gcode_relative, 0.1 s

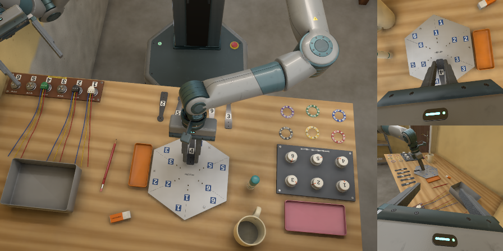R 521 -446 234, 66 63 -41, 71 -71 5, 128. L 715 -12 41, 34 -3 -94, -7 -100 0, 23. Camera 1017 -7 1108, -36 -1 -93, -3 100 0

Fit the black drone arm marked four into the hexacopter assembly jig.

T2 G91 G1 X0.0 Y0.0 Z-1.0 A0.0 B0.0 C0.0 S0.0
